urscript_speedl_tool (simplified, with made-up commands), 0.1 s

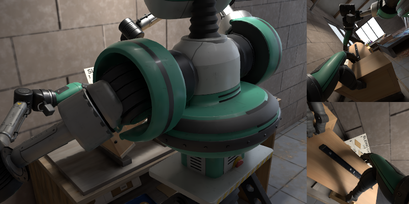R -78 320 1041, 38 85 35, -71 3 71, 96, tips 16 -24 117, 21 110 121, 4 110 122, -12 110 120, -28 105 102. L -211 386 908, 52 73 43, -54 68 -49, 66, tips 14 -1 124, 24 -83 125, 6 -82 126, -10 -43 56, -22 -42 51. Base. Camera 1454, -1 38 92, 100 3 0

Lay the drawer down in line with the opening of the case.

right: speedl(in_tool([0.004, 0.000, 0.095, 0.02, 0.45, 0.01]), a=5)
right: rq_move(38)
right: set_thumb([0.025, 0.116, 0.034])
right: set_index([-0.001, -0.052, 0.007])
right: set_middle([-0.001, -0.052, 0.007])
right: set_ring([0.000, 0.000, 0.000])
right: set_little([-0.001, -0.015, 0.010])
left: speedl(in_tool([-0.003, -0.019, 0.008, -0.49, 0.08, 0.01]), a=5)
left: rq_move(117)
left: set_thumb([0.000, 0.000, 0.000])
left: set_index([0.000, 0.000, 0.000])
left: set_middle([0.000, 0.000, 0.000])
left: set_ring([0.000, 0.000, 0.000])
left: set_little([0.000, 0.000, 0.000])
set_base([0.000, 0.000, 0.00])
